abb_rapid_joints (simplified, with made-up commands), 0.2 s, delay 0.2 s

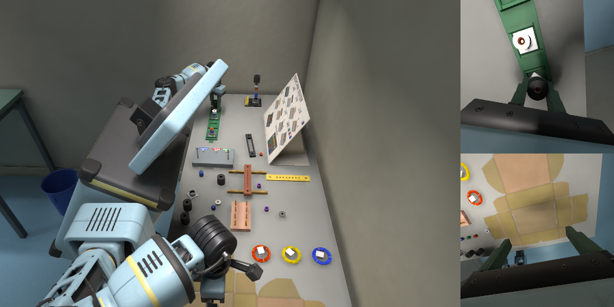R joints 33 117 23 125 126 -94 41, 341 -364 278, 0 0 -100, 0 -100 0, 110. L joints 143 102 -110 58 85 -89 -163, 245 817 47, 0 1 -100, -87 50 0, 33. Torso joints 357. Base. Camera 388 -695 983, -3 76 -65, 100 4 0
T_ROB_R: MoveAbsJ [33.4,116.6,22.6,124.7,126.1,-93.7,40.6], v10, fine, tool0;
T_ROB_R: g_MoveTo 110.0;
T_ROB_L: MoveAbsJ [143.0,101.8,-110.2,57.9,85.0,-88.5,-162.8], v10, fine, tool0;
T_ROB_L: g_MoveTo 33.5;
Set_torso [356.8];
Set_base [0.0,0.0,0.0];

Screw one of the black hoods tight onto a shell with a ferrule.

T_ROB_R: MoveAbsJ [33.5,116.5,22.5,124.7,126.0,-93.7,40.6], v10, fine, tool0;
T_ROB_L: MoveAbsJ [141.9,101.8,-109.7,57.9,85.9,-88.5,-153.9], v30, fine, tool0;
T_ROB_L: g_MoveTo 43.5;
Set_base [0.0,-0.1,0.0];
